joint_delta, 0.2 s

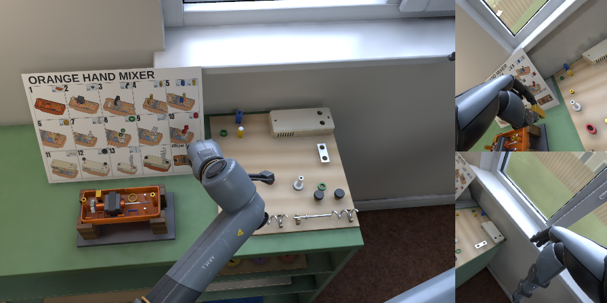R joints 24 90 27 107 -89 104 -157, 421 -331 405, 0 0 -100, 100 0 0, 96, tips 17 -13 122, 29 106 123, 6 107 125, -18 107 121. L joints 36 81 -33 139 46 -75 63, 536 209 197, 16 6 -99, -99 7 -15, 4, tips 16 -33 123, 25 -60 125, 6 -45 63, -14 -43 56. Torso joints 604. Camera 104 381 1011, 48 -24 -84, -41 -91 4

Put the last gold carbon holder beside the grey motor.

R500500500501499500500500t500500500i500500500 L412598579479549605461496t503488497i499512496m500500500r500500500
